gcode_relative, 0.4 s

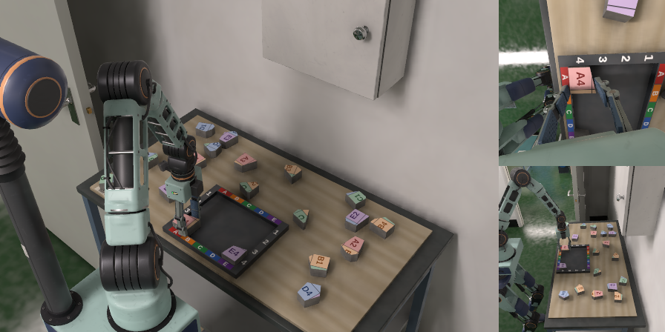R 383 219 877, 0 1 -100, 98 22 0, 60. Base. Camera -397 -698 2094, 57 50 -65, 64 -77 -3

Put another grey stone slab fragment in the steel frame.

G91 G1 X2.9 Y7.4 Z23.0 A0.0 B-0.1 C-1.3 S59.8
